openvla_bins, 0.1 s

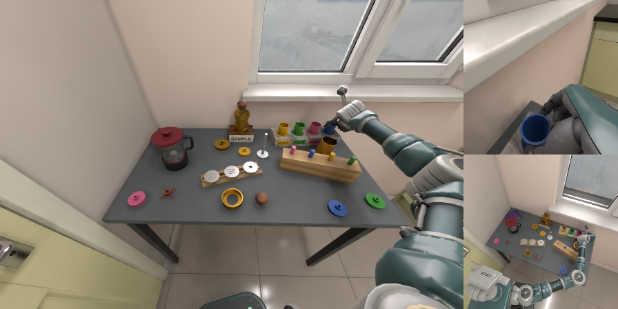R 492 -147 756, -15 14 98, 97 -16 17, 28, tips 15 16 125, 15 74 126, 7 44 72, -10 41 64, -21 39 58. Base. Head -13 44. Camera 517, 0 -72 -70

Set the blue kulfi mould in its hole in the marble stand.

128 128 128 128 128 128 66 128 128 128 128 129 128 128 128 128 128 128 128 128 128 128 128 128 128 128 128
